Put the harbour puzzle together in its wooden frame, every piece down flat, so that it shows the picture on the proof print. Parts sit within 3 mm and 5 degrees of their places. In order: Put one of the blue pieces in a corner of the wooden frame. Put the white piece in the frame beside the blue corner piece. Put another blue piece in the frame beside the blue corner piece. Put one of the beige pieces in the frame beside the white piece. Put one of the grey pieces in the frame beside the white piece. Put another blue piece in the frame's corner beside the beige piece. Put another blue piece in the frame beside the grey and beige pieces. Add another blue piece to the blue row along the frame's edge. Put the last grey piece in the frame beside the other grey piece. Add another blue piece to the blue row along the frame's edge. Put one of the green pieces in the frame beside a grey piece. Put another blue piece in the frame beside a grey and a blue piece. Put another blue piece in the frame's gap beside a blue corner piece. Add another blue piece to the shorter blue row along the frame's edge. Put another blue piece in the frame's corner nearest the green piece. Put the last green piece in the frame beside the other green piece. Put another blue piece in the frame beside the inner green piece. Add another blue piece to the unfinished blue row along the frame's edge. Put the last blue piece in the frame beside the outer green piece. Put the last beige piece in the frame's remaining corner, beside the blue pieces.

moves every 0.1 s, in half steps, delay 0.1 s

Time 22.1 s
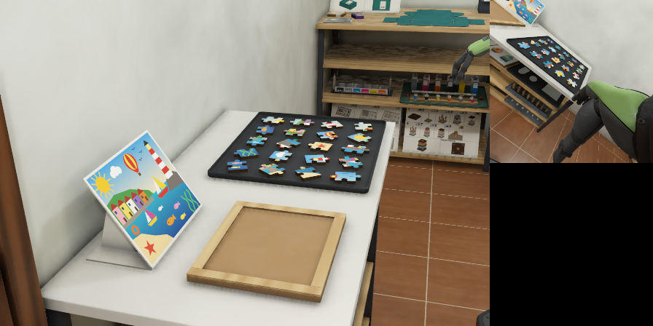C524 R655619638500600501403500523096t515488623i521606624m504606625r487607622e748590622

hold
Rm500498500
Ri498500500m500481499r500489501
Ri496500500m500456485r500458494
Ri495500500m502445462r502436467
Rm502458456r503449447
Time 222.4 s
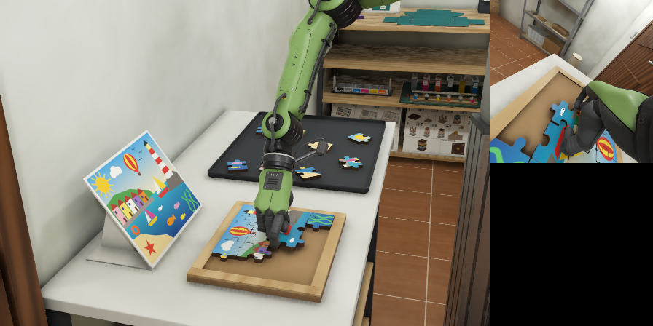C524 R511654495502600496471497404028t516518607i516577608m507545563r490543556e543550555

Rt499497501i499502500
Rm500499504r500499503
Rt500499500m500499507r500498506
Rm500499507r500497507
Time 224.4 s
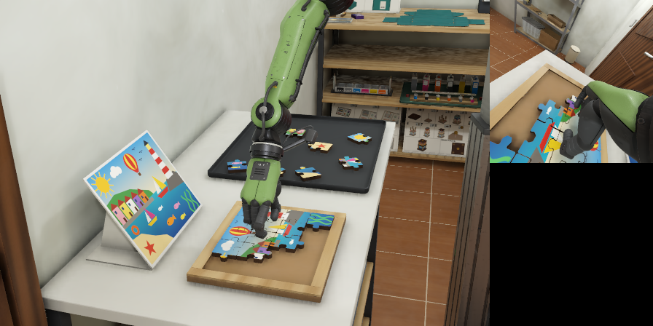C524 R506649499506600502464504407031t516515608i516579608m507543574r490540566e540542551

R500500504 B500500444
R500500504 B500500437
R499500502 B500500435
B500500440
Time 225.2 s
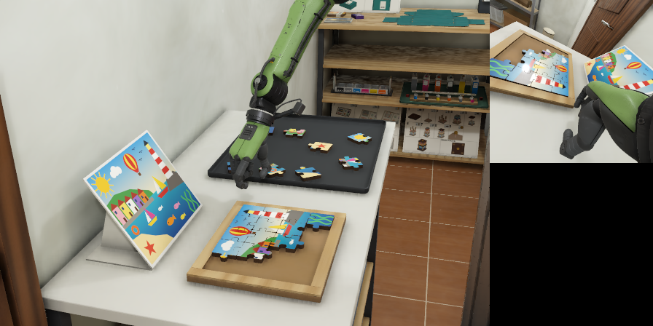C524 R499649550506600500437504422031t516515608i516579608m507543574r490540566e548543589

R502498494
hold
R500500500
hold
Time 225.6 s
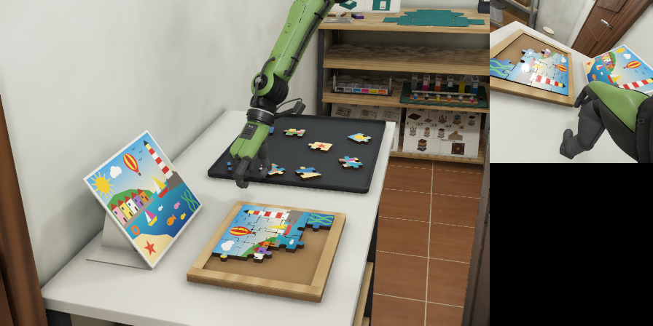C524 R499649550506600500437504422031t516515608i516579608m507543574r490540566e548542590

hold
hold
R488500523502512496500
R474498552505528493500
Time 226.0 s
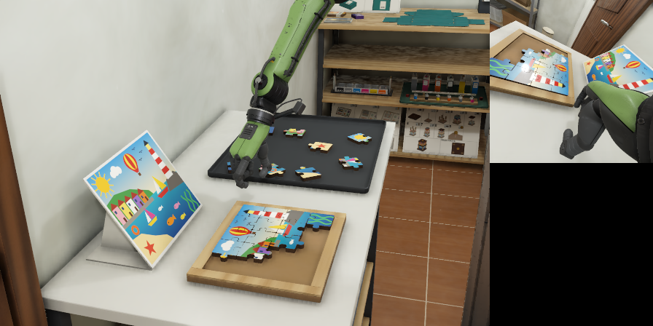C524 R498649552507600500435505425031t516515608i516579608m507543574r490540566e548542590

R466498577507538494500
R465500592507546494500
R469500604508552497500
R471498607508554501500
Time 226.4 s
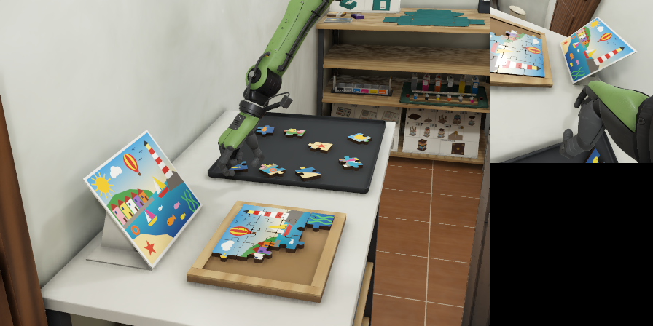C524 R492649568512599502416511447031t516515608i516579608m507543574r490540566e548541591

R478500601509552506500
R486500592508546507500
R496502574506536507500
R504506554502526505500
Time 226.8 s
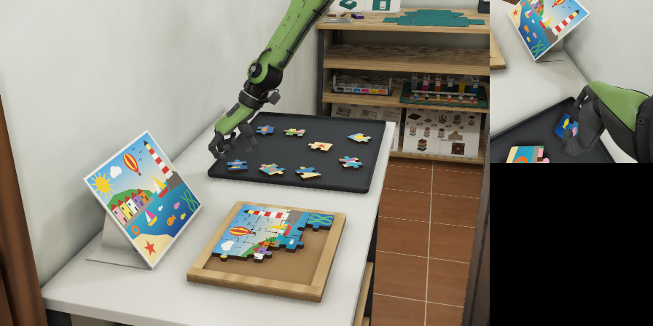C524 R488649591509600503402509484031t516515608i516579608m507543574r490540566e551541595

R503504529501514503500
hold
R501500498
hold
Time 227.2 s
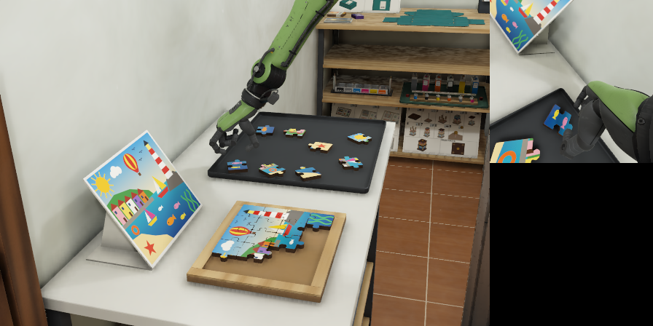C524 R488650595508600503401508490031t516515608i516579608m507543574r490540566e553542596

hold
hold
R502514501498502506500t499498502i499502503
R502530501496502509500
R504534502496500509500
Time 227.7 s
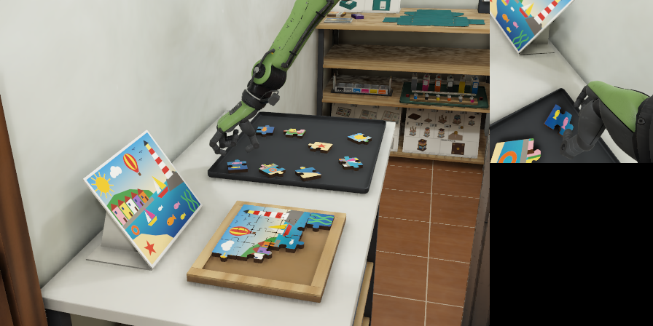C524 R488651595506600502401507491032t516515608i516579609m507543574r490540566e554544596

R502528501499500508500
R500518500
R501510498499500502500
hold
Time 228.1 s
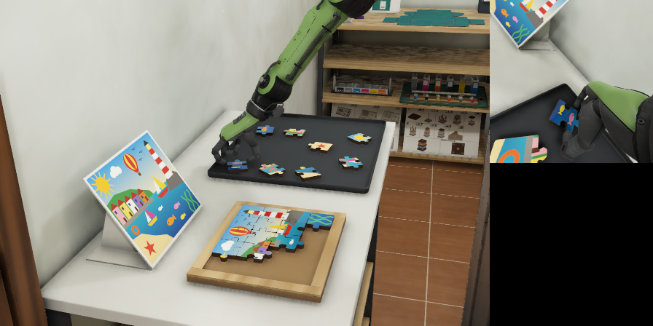C524 R489657595501600501400501491034t515513610i515581611m507543574r490540566e559553598

hold
hold
Rt501505497i501495497
R500500500
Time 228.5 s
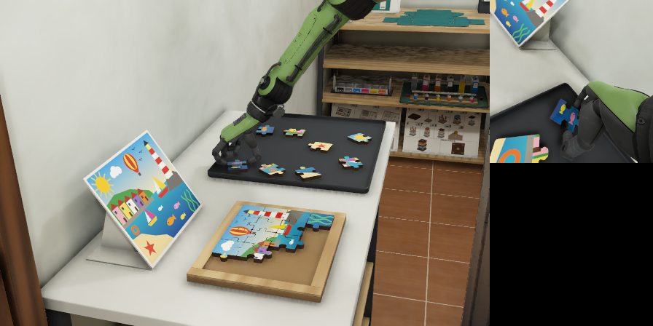C524 R489658595501600501400501491034t515513610i515581611m507543574r490540566e559554597

hold
R500500500t501504499i501497499
Rt500502499
R500500500500500500500t500505499i501495499m500500498r500500498
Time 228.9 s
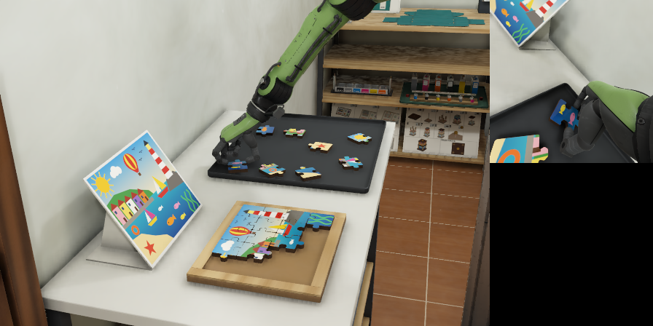C524 R489658595501600500400501491027t516518607i516576608m507543574r490540566e559554597

Rt500508498i501492497m500500497r500500497
Rt500509498i501491497m500500497
Rm500500497r500500497
Rm500500497r500500497
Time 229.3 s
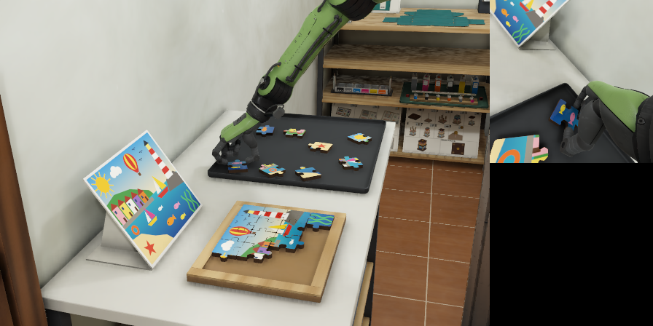C524 R489658595501600500400501491027t516518607i516576608m507543571r490540563e559554597

Rm500500497
Rm500500497r500500497
hold
R500496500m500500497r500501497
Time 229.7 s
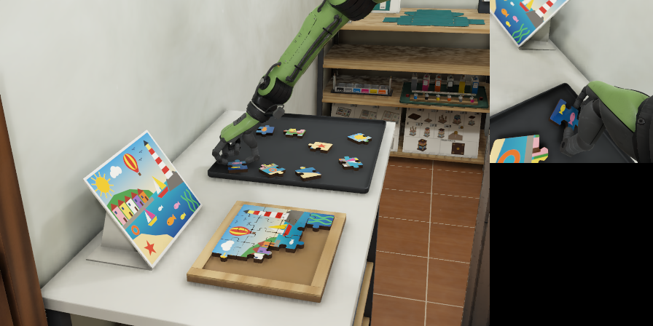C524 R489658595501600500400501491027t516518607i516576608m507544567r490540559e559554597

R500490500501500498500
R500482500502500496500m500500497r500501498
R501474498502500494500
R493468484502494494500
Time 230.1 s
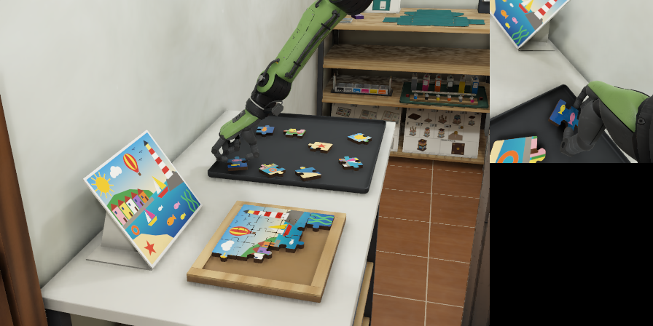C524 R488654595503600502400503491027t516518607i516576608m507544564r490542557e556548597

R484468459502484494500t501509497m500501499r500501499
R482470432500474494500
R489472409499464491500
R507480393499456491500
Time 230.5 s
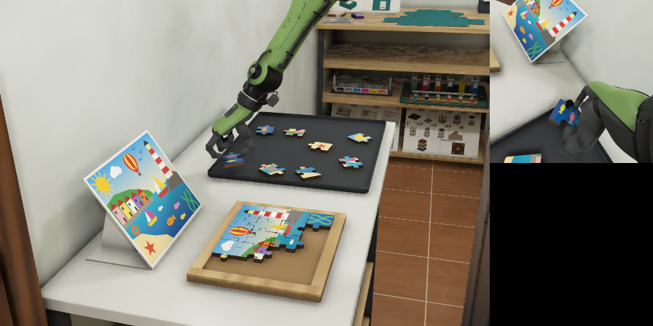C524 R485648582508600503404508473027t517518607i516577608m507544563r490542556e549540592

R528490384499450491500
R543496384500448494500
R550500387499448497500
R560500390498450499500
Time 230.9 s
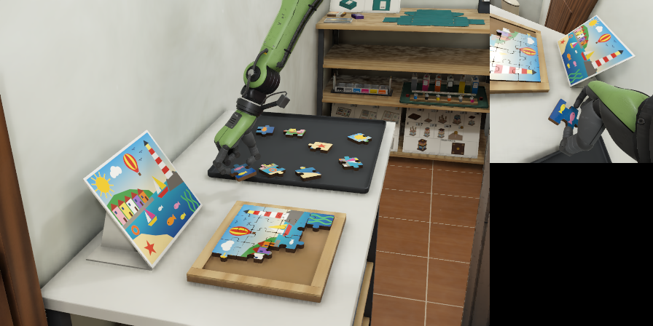C524 R492647559511599507419513442027t517518607i516577608m507545563r490542556e545536587

R571500395497450501500
R576500410495454502500
R577502428493462501500
R573506452494472500500
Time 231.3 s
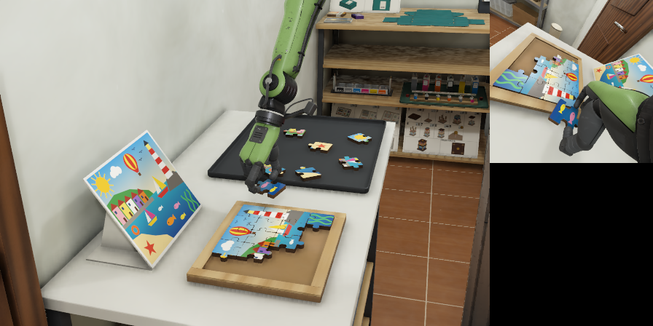C524 R510647536506600508447510415027t517518607i516577608m507545563r490542556e543535584

R564508474496480498500
R546508488497488497500t498508497r500501500
hold
R503500499
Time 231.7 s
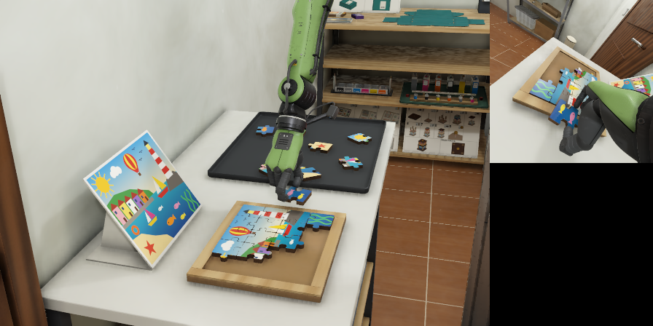C524 R519648532506600506456508410027t517519607i516577608m507545563r490543556e545537586

hold
hold
hold
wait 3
B500500505
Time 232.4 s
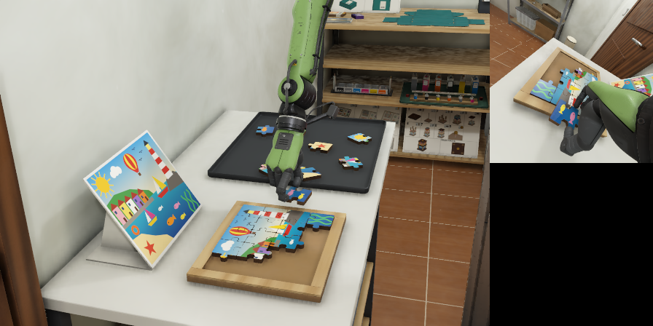C524 R519648533507600506456508410027t516519607i516577608m507545563r490543556e544537586

R502500501 B500500519
B500500537
R502500496 B500500551
B500500556
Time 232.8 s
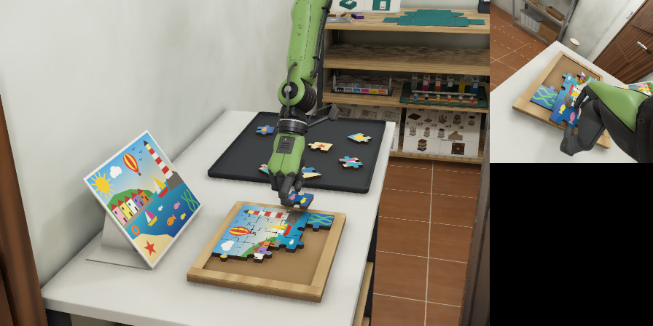C524 R520648525507600506461508408027t516519607i516577608m507545563r490543556e542537579

B500500551
B500500538
B500500519
R498500504
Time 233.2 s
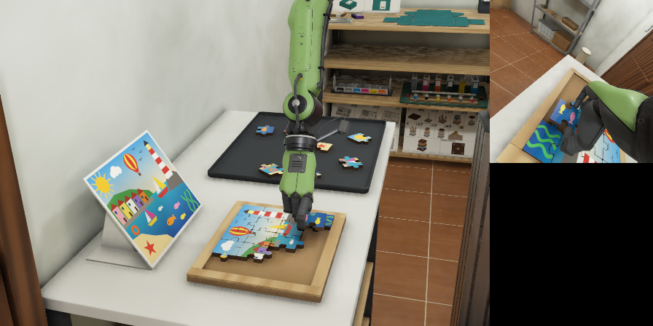C524 R525648502505600507476509403027t516519607i516577608m507545563r490543556e538537560

hold
hold
hold
hold
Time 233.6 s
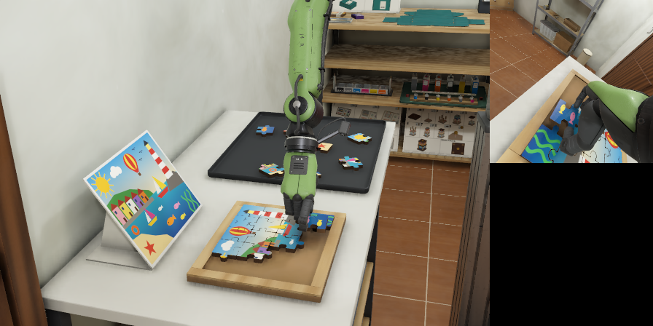C524 R525648503505600507476508403027t516519607i516577608m507545563r490543556e538537560

R504506506497506497500
R507512509493512495500
R505514509492508499500
R503514503492502503500
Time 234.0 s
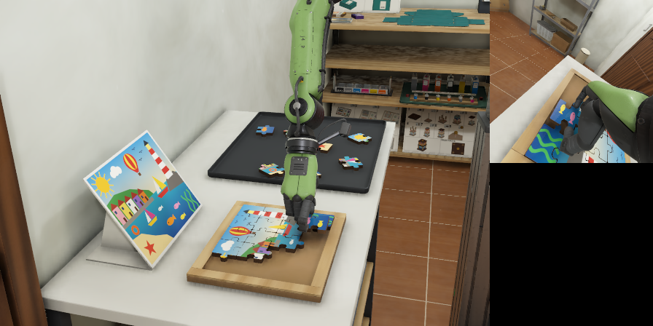C524 R526650504508600504471506404027t516519607i516577608m507545563r490543556e541541564

R502512501494500504500
R501508498496500505500
R501506498
R500504500497500501500
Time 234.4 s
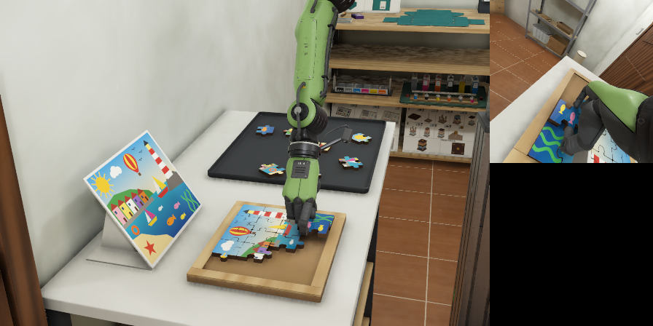C524 R526653504505600500471501404027t516519607i516577608m507545563r490543556e543546568

R500504500497500501500
R502506501
R502504501499500502500
R500504500499500502500
